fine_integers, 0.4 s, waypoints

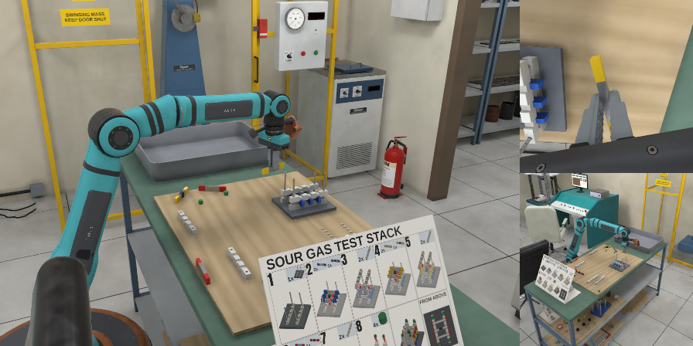R 477 645 114, 0 0 -100, -91 41 0, 9. Base. Camera 1065 -829 758, -37 84 -39, 92 40 1
47659,64499,11397,17086,-26342,-44,941,0,0,0

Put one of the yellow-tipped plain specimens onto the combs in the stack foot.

54105,62697,18505,23129,-21243,-42,31,15,-11,0
